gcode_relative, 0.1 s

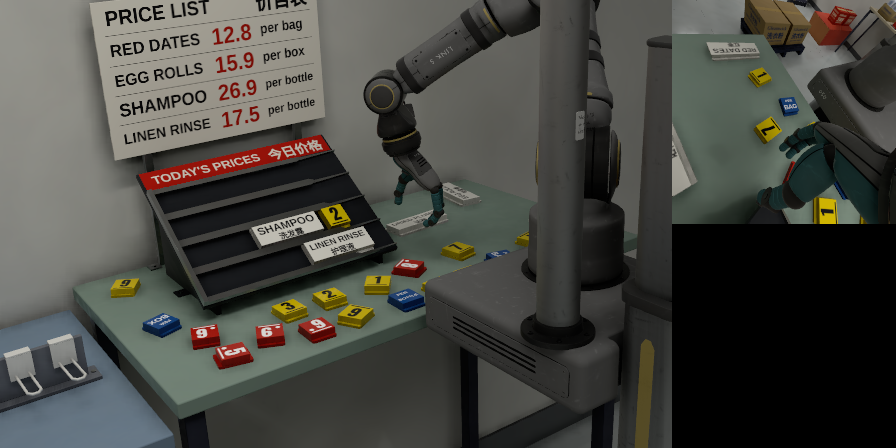R 392 35 89, 43 2 -90, -84 -35 -41, 53, tips 12 6 104, 18 72 105, 4 72 105. Base. Camera -725 858 574, 81 -48 -34, -53 -85 -7

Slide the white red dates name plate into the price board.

G91 G1 X-1.5 Y-29.1 Z-1.7 A-2.3 B2.8 C6.3 S53.8
